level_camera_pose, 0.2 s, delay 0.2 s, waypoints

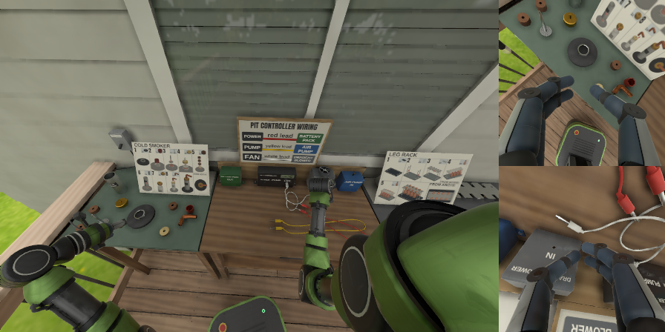R 360 736 535, 1 89 45, -94 16 -29, 3, tips 0 -10 145, 12 8 147, -12 10 147. L -490 593 253, -25 82 52, 81 -12 57, 23, tips 0 20 145, 12 -20 147, -12 -20 147. Base. Head -17 46. Camera 826, 0 72 69, 100 0 0
R590684384501589545406516471003t500500500i500500500m500500500 L377648313475582552581488557023t500500500i500500500m500500500 B500500500 E500500

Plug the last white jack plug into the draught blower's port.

R586695390486582555412516454000t500506499i500493499m500495500 L377648313475582552581489557023
